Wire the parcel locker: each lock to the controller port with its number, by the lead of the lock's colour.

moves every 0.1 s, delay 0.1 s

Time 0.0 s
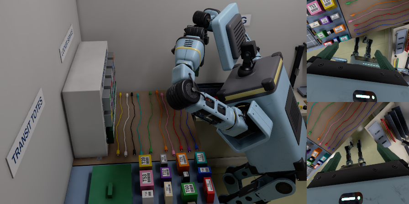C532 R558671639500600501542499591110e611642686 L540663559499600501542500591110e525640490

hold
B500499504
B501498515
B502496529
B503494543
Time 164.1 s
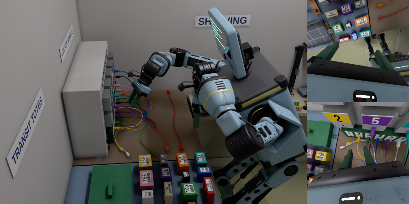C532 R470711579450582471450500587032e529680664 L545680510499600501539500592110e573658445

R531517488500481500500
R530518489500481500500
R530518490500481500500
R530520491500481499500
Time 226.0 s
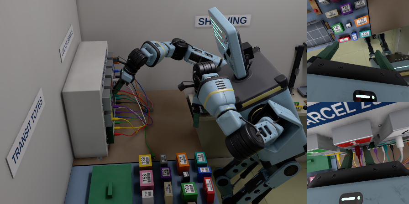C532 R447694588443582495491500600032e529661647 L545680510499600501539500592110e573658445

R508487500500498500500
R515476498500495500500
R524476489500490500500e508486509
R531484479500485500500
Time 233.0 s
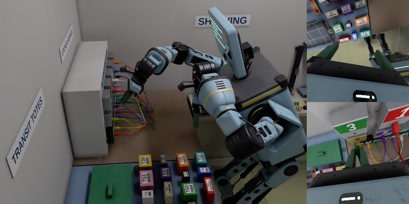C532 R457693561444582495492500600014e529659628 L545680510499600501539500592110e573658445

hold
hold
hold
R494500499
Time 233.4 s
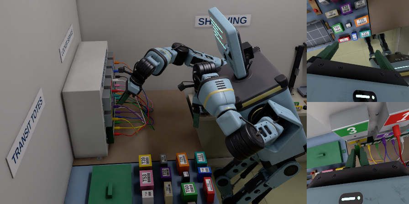C532 R457694560443582495492500600014e529659628 L545680510499600501539500592110e573658445

R489500499
R488501499
R490500499
R491500499
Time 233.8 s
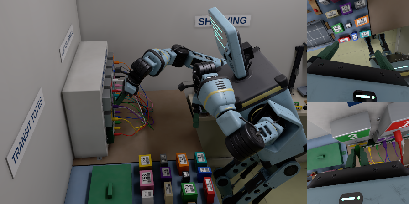C532 R452694560443582495491500600014e528661624 L545680510499600501539500592110e573658445

R491500499
R491500499500500501500
R490501499500500503500
R488501499
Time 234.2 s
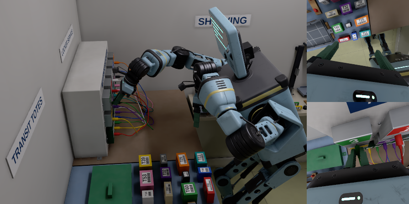C532 R450694560443582496492499600014e528662621 L546680511499600501539500592110e573658445

R487501499499500504500
hold
hold
hold
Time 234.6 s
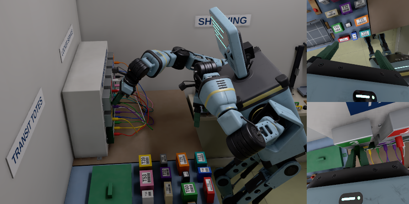C532 R450694560442581495492500600013e528662621 L546680511499600501539500592110e573658445

R495500499500500501500
R500500500500500499500
R501500500
hold
hold
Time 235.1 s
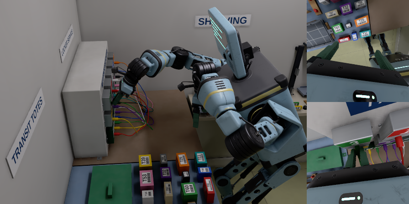C532 R450694560443582496492500600013e528662622 L545680510499600501539500592110e573658445

R501500499500500500518
hold
hold
hold
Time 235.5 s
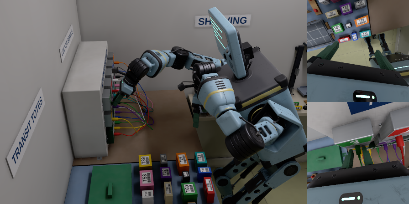C532 R450694559443582496492500600031e528662621 L545680510499600501539500592110e573658445

R501498501
R506487502e503489503
R514475503e506482508
R526470508e507479520
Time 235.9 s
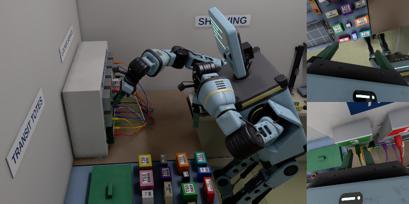C532 R452690560443582496492500600031e530658623 L545680510499600501539500592110e573658445

R535474514500500499540e507481531
R539480520500500500540e508483539
R541487524500500500540e509486542
R541492529500500499540e510490543
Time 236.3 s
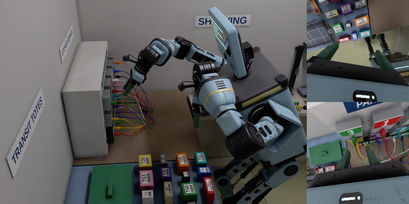C532 R467680567442582495492500600061e533650639 L545680510499600501539500592110e573658445

R540495531500500499540e512492543
R538499533500500499527
R536500535
R534502534
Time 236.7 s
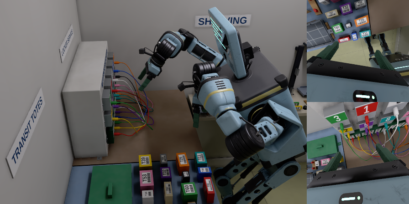C532 R484678581443582495492500600110e538648658 L545680510499600501539500592110e573658445

R533502533
R526502526e515500529
R518501518
R509501509
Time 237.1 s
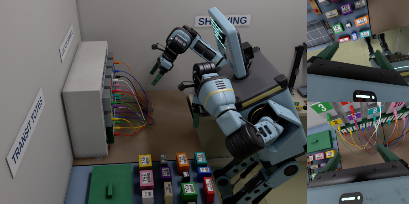C532 R496678594443582495492500600110e544649671 L545680511499600501539500592110e573658445

R503501503
hold
hold
hold
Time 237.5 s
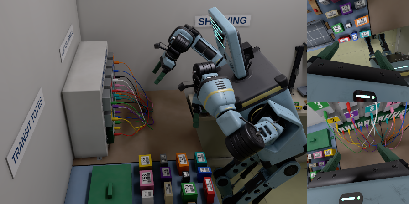C532 R498679595443582495492500600110e544649672 L545680510499600501539500592110e573658445

hold
hold
hold
hold
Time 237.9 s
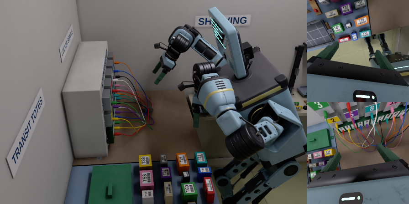C532 R498679595443582495492500600110e544649672 L545680510499600501539500592110e573658445

hold
hold
hold
hold
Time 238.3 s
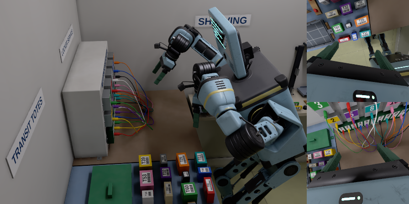C532 R498679595443582495492500600110e544649672 L545680510499600501539500592110e573658445

done
